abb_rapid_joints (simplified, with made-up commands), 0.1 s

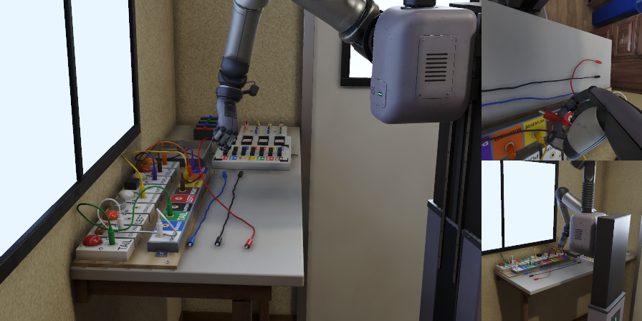R joints 126 -5 -40 117 -94 53 -29, 407 -319 122, 42 -35 -84, -15 88 -45, 2, tips 15 28 90, 16 47 92, 5 38 53, -9 36 47. Torso joints 828. Base. Camera 586 1248 543, -14 -95 -28, -99 15 0
MoveAbsJ [126.0,-4.8,-39.9,117.0,-94.1,52.7,-28.5], v10, fine, tool0;
g_MoveTo 2.0;
Set_thumb [14.5,27.9,90.3];
Set_index [16.0,47.2,91.7];
Set_middle [5.0,37.7,53.3];
Set_ring [-8.8,36.3,46.6];
Set_torso [827.7];
Set_base [0.0,0.0,0.0];

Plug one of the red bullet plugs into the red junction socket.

MoveAbsJ [131.2,-2.6,-31.6,125.0,-66.4,50.4,-41.0], v400, fine, tool0;
g_MoveTo 0.0;
Set_thumb [15.0,32.4,88.2];
Set_index [16.7,42.6,89.1];
Set_middle [5.0,37.3,53.5];
Set_ring [-8.7,35.9,46.7];
